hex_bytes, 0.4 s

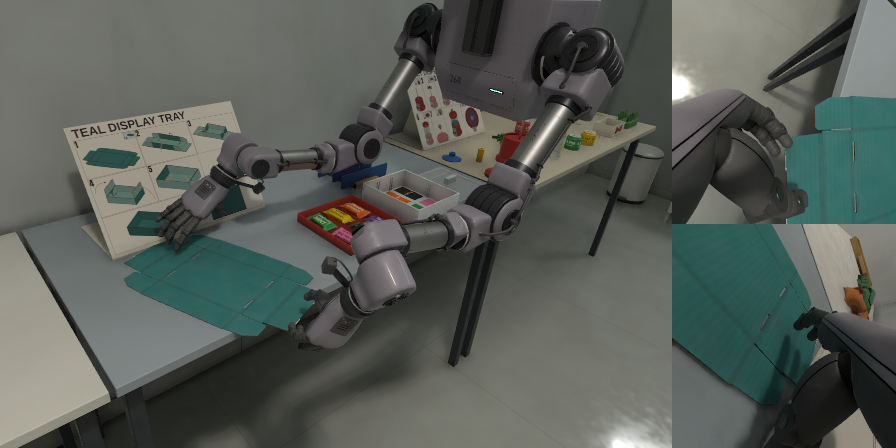R -298 594 990, -31 92 24, -50 5 -86, 96, tips 15 -38 106, 29 132 105, 5 133 105, -19 133 102, -45 125 82. L -28 582 692, -45 40 79, 31 -76 57, 45, tips 15 -16 124, 23 -76 125, 5 -77 125, -13 -77 122, -34 -77 110. Base. Camera 1378, 3 49 87, 100 -6 0

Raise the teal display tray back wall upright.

8008008008008008000008008008008008008008008008008008008008008008007E175B81081CA17532873800800800800800800800800800800800800800800800800800800
